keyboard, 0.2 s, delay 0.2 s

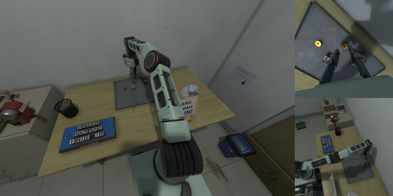R -116 536 709, 0 100 -1, 33 1 94, 37. Base. Camera 604, 0 76 65, 100 0 0

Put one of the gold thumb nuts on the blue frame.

-
